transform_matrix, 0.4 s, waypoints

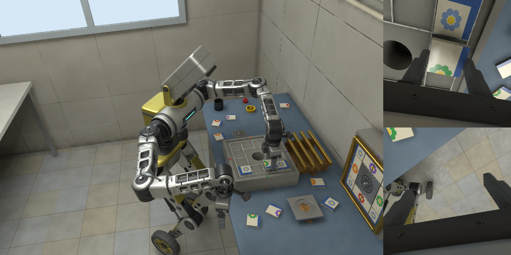R 467 -326 156, 0 0 -100, 33 -94 0, 110. L 507 56 114, 0 0 -100, 63 -78 0, 55. Base. Camera 828 -993 1161, -46 64 -61, 84 53 -8
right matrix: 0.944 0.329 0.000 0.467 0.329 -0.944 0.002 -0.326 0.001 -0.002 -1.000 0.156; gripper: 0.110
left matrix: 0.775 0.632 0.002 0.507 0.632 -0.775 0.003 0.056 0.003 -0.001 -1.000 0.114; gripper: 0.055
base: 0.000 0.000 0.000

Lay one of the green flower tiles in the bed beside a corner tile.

right matrix: 0.944 0.329 0.000 0.467 0.329 -0.944 0.001 -0.327 0.000 -0.001 -1.000 0.156
left matrix: 0.775 0.631 0.001 0.506 0.631 -0.775 0.004 0.057 0.004 -0.002 -1.000 0.098; gripper: 0.045
